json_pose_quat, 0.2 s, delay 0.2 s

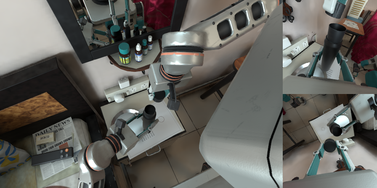R 540 38 299, 13 3 -99, 16 99 5, 45. L 509 83 169, 31 -85 -43, -94 -34 0, 50. Camera 334 188 816, 40 -16 -90, -38 -92 0
{"right": {"position": [0.540, 0.038, 0.299], "rotation": [0.063, 0.079, 0.995, 0.022], "gripper": 0.045}, "left": {"position": [0.509, 0.083, 0.169], "rotation": [0.307, 0.691, -0.484, 0.439], "gripper": 0.050}}

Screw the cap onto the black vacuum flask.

{"right": {"position": [0.503, 0.077, 0.309], "rotation": [0.076, -0.141, 0.987, 0.016], "gripper": 0.035}, "left": {"gripper": 0.040}}
